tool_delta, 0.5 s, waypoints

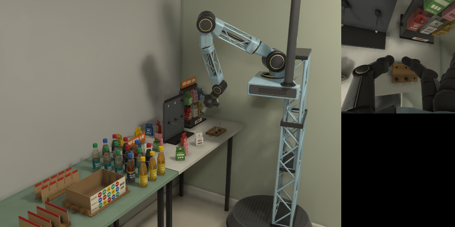R 242 910 2803, -33 79 52, 52 -31 80, 17, tips 0 -22 176, 30 125 157, 0 19 178, -30 125 157. Base. Camera 1901, 0 31 95, 100 0 0

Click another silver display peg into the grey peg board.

R414518527521440476499t500500500i500500500m500500500r500499501 B500500500
